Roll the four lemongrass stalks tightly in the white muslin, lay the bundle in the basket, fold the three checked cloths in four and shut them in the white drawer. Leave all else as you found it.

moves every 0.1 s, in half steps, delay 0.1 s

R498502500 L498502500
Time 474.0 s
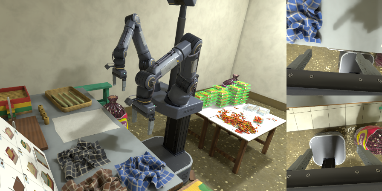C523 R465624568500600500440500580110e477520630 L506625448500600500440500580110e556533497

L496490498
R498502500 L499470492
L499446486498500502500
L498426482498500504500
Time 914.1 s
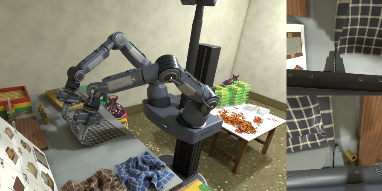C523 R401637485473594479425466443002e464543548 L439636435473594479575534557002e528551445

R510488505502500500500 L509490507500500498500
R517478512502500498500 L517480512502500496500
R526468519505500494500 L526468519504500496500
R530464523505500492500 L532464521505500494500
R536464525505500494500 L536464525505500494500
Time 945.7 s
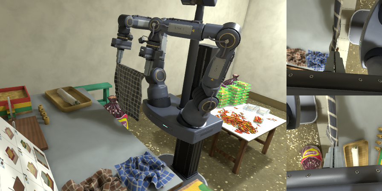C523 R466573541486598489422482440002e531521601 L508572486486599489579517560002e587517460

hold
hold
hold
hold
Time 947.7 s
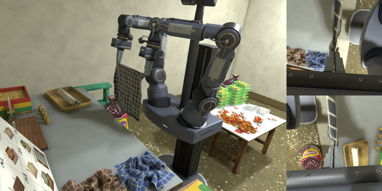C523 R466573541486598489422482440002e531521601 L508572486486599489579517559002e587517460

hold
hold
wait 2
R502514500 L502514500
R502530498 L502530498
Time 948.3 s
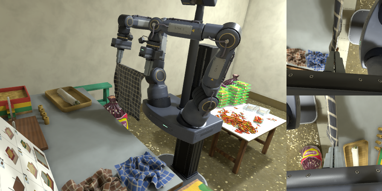C523 R466573541486598489422482440002e531521601 L508572486486599489579517559002e587517460

R502546498502500498500 L502548496502500498500
R502560496 L502560496
R502566496 L504566496
R502566496502502498500 L504566496500500498500
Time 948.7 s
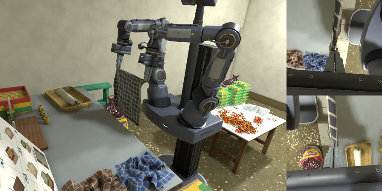C523 R466582540487599490422484440002e530521601 L508582485487599490579516560002e587517459

R502562496 L503564494
R500562496 L499562494502500498500
R499562494500500498500 L499562494
R495562491502500498500 L495562491502500498500
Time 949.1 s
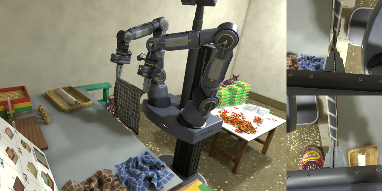C523 R466596539488599491421485440002e527520599 L508596484489599491579514560002e584518458

R489562491502500496500 L491562489502500498500
R485560489502500496500 L485560487502500496500e455510482
R483558486 L483558486502500496500
R480558482502500498500 L479558484502500496500
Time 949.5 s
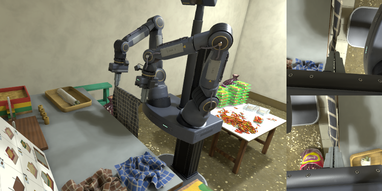C523 R464609537491599492421488440002e517518594 L506609482491599493579512560002e576519456

R476550482502500498500 L476552480502500498500
R470544477502500498500 L470546477502500498500
R466538475502500498500 L466538473
R461534470 L463534468
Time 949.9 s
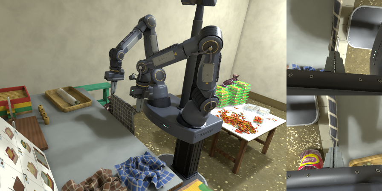C523 R459620533493600494421491440002e504518587 L500620478493600495579509560002e566522453

R457528468 L459528468500500500500
R455524466500502500500 L455524466
R453522464 L453522464500500498500
R453518462502500500500 L451520461
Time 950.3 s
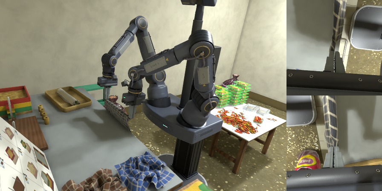C523 R450627526494600495421492440002e491522580 L491627471494600495579508560002e557527449

R453516464 L453516464
R451514461500500502500 L451514461500500502500
R449512461498500504500 L451512461498500504500
R449510461 L449510461498500504500
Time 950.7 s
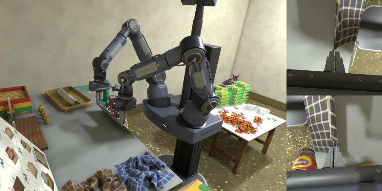C523 R439631518494600496421493440002e480526572 L481631463495600496580507560002e549533446

R449508463498500504500 L449508461498500504500
R447508461 L448508459498500504500
R449506461495500506500 L450508459495500506500
R450506459493500507500 L450506459495500508500
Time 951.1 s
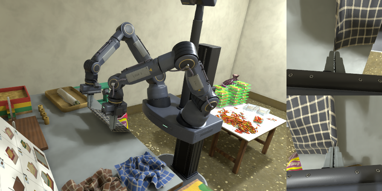C523 R428633510492600494421491440002e472532565 L470633455492600494579510560002e542538444

R448504459493500509500 L448504459493500509500
R448504459493502511500 L448504459491500511500
R447504461493502511500 L447504461491500511500
R447502461491500511500 L449504461493500511500
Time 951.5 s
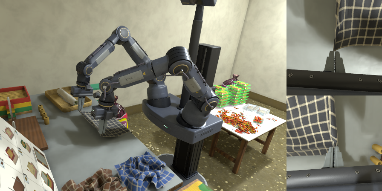C523 R417635501487599490422483440002e467537560 L458635446487599490579517559002e537543444

R447502461491500511500 L449502461491500511500
R448502459491500513500 L448504459491500513500
R448504459491500515500 L448504459489500515500
R449504461489500515500 L452504459489500515500
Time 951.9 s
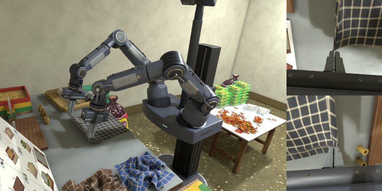C523 R405636493479596484423474442002e463542555 L447636438479596484577526558002e532548444

R461504470489500513500 L461502470491500513500e484522497
R478502482493500509500 L476502482493500509500
R491500491 L491500491
L498498498
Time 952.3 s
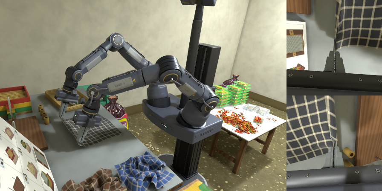C523 R397637486471593477426463444002e460546552 L438637431471593478574536556002e528552443

hold
hold
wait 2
R509488507 L510490505502500498500
R517478512502502496500 L517478512502500496500
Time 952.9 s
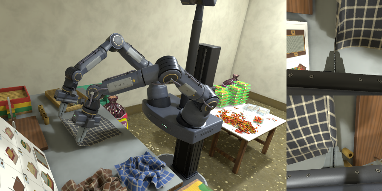C523 R396637486471593477426463444002e460546552 L438637431470593477574537556002e528552444

R526466519505500494500 L526466519505500494500
R530462521507500493500 L532462523507500493500
R536462525507500493500 L538462526507500491500
R540466528507500491500 L540466528505500490500
